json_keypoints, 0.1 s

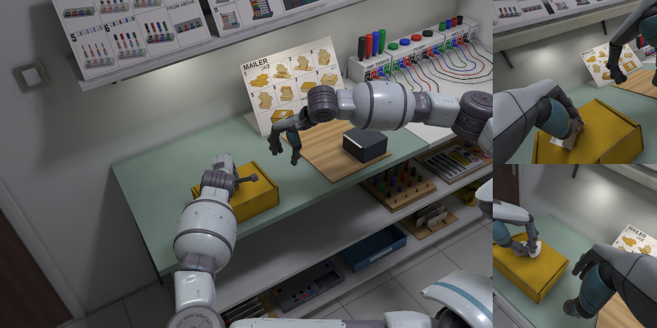R 872 124 967, -4 13 -99, 98 22 -1, 60, tips 21 18 153, 30 98 154, 6 98 154. L 893 305 929, 27 -30 -91, -93 17 -33, 0, tips 22 -51 153, 30 -64 155, 6 -61 153. Base. Camera -107 655 1879, 71 -28 -64, -45 -88 -11
{"right": {"points": [876.4, 108.7, 1085.8, 832.9, 115.2, 967.2, 910.7, 132.8, 966.5], "thumb": [21.3, 18.0, 153.5], "index": [30.2, 98.0, 154.4], "middle": [5.5, 98.3, 154.5]}, "left": {"points": [860.3, 340.9, 1038.6, 883.6, 306.2, 925.7, 902.1, 302.8, 932.3], "thumb": [22.0, -51.1, 152.6], "index": [29.7, -64.5, 154.8], "middle": [6.0, -61.1, 152.7]}, "base": [0.0, 0.0, 0.000]}

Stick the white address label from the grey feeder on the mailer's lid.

{"right": {"points": [886.6, 162.5, 1070.0, 844.3, 169.4, 950.9, 922.2, 187.7, 951.2], "thumb": [21.4, 17.5, 153.5], "index": [30.2, 98.2, 154.4], "middle": [5.5, 98.3, 154.4]}, "left": {"points": [860.3, 341.1, 1038.9, 883.6, 306.4, 926.0, 902.1, 302.9, 932.6], "thumb": [25.1, -65.2, 147.7], "index": [29.0, -52.0, 149.8], "middle": [6.2, -59.7, 151.9]}, "base": [-0.1, -0.1, 0.000]}
